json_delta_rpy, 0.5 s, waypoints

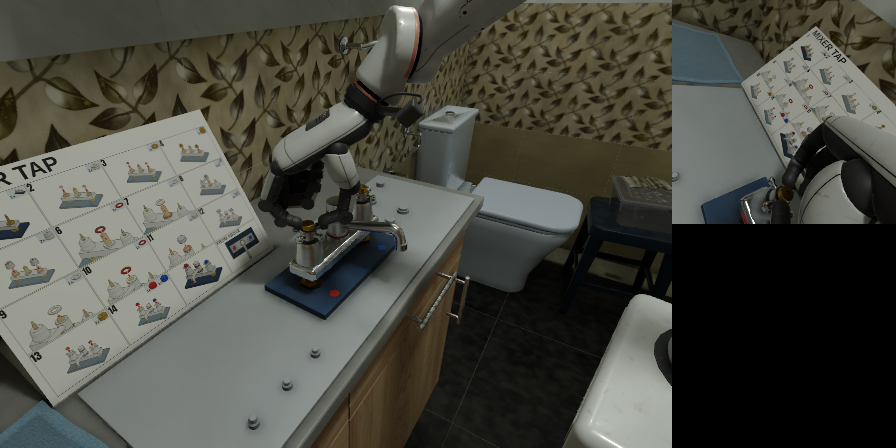R 584 170 134, 1 1 -100, 70 71 2, 8, tips 25 46 154, 25 90 157, 9 61 105, -14 57 93, -30 55 84. Base. Camera 193 514 453, 60 -61 -52, -72 -69 -2

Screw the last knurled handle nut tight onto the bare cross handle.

{"arm": {"position": {"x": 7.5, "y": 2.7, "z": -0.9}, "rotation": {"roll": 0.0, "pitch": 0.3, "yaw": -0.2}, "thumb": {"thumb_x": 0.2, "thumb_y": -0.9, "thumb_z": 0.0}, "index": {"index_x": 0.0, "index_y": -2.3, "index_z": -0.2}, "middle": {"middle_x": -0.1, "middle_y": 0.1, "middle_z": 0.2}, "little": {"little_x": 0.3, "little_y": 0.0, "little_z": 0.2}}, "base": {"forward": 0.2, "left": -0.5, "turn_left": -0.1}}
